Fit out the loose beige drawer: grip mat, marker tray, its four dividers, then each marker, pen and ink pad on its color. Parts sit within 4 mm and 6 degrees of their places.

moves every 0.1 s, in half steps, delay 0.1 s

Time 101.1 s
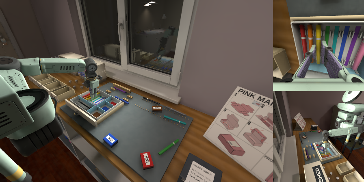C533 R423634436483598512577521440015e364558373

R524444482
R538458468500500500508
R559472452499504498500
R577480436496506498500
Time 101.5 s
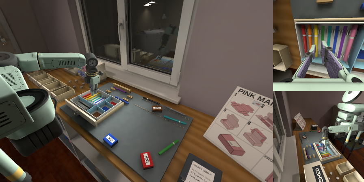C533 R427624433483598513577521440016e365553372

R587486430495506496500e528492524
R589492429496506495500e531496527
R586496428496508495500e535496529
R587498426496508495500e541500534
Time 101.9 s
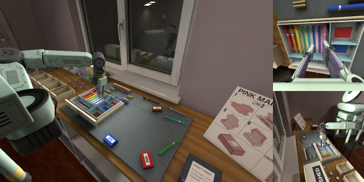C533 R447621417486598511575518436024e373550378

R588502427496506495500e545528546
R585504430496506495500e551532546
R587504430495506496500e563516545
R586504428496506498500e569498540
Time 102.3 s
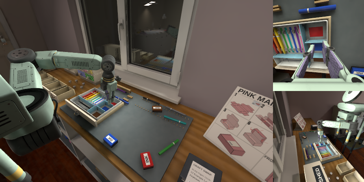C533 R465621401489599510572514432024e384554387

R586504428496508495500e577500537
R588506427496508495500
R586506428496508495500
R585506430496506495500
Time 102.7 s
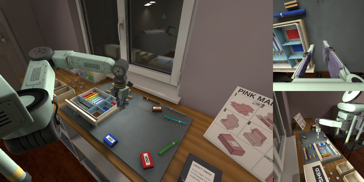C533 R481622388492599508569512428024e397553393

R586506428495506496500
R586506428495506496500
R585506430496508495500
R586506428496508495500
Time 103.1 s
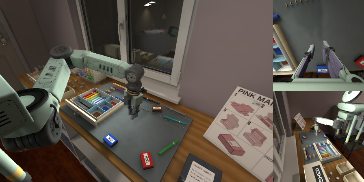C533 R501623371494600506565508425024e423553398

R588508427496508495500
R586508428496506495500
R588508427496506495500e604516488
R586506428496506495500
